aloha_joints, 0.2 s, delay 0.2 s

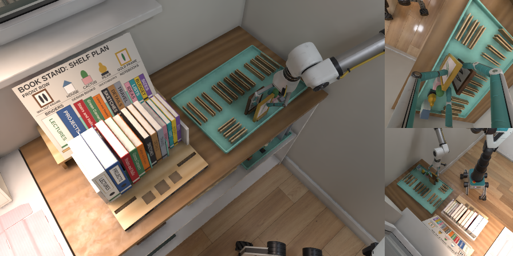R joints 56 115 -91 134 62 -51 71, 280 -584 114, 17 -14 -97, 75 -62 22, 56, tips 0 -9 200, 40 24 199, -41 23 199. Torso joints 404. Base. Camera 456 120 1007, 9 -51 -85, -99 -17 0
[0.970, 2.009, -1.583, 2.332, 1.079, -0.891, 1.239, 0.32, 0.000, -0.009, 0.200, 0.040, 0.024, 0.199, -0.041, 0.023, 0.199, 0.404, 0.000, 0.000, 0.000]

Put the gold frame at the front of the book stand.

[0.970, 2.009, -1.583, 2.333, 1.079, -0.891, 1.239, 0.21, 0.000, 0.006, 0.194, 0.030, 0.018, 0.199, -0.029, 0.017, 0.200, 0.404, 0.000, 0.000, 0.000]
